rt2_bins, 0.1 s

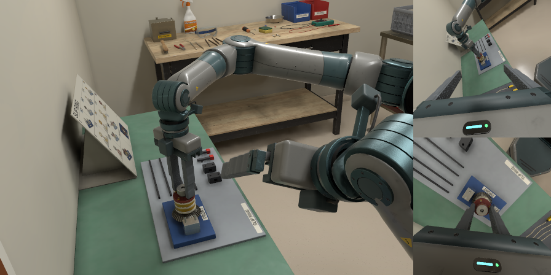R 659 -334 119, 1 0 -100, -36 93 0, 43. L 615 23 348, 2 -82 -56, -88 25 -40, 128. Base. Camera 863 439 685, -30 -83 -47, -92 38 -8

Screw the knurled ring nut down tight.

0 128 128 128 127 128 129 170 128 128 128 128 128 128 0 128 128 128
